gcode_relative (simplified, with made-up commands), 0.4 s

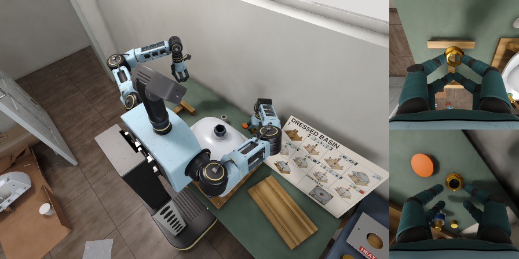R 575 -93 36, 0 0 -100, 72 -69 0, 37, tips 19 -27 131, 19 26 131, -19 26 131, -19 -26 131. L 409 379 250, 0 0 -100, 3 -100 0, 22, tips 19 19 130, 19 -19 131, -19 -6 126, -19 5 126. Base. Camera -101 -405 1013, 34 48 -81, 75 -66 -7

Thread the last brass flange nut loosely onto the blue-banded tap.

T1 G91 G1 X0.8 Y0.3 Z-12.7 A0.0 B0.0 C0.0 S26.6
T1 M100 (thumb) 0.0 4.5 -0.1
T1 M100 (index) 0.0 -5.3 -0.1
T1 M100 (middle) 0.0 -5.3 -0.1
T1 M100 (ring) 0.0 5.7 -0.2
T2 G91 G1 X0.0 Y0.0 Z0.0 A0.0 B0.0 C0.0 S7.4
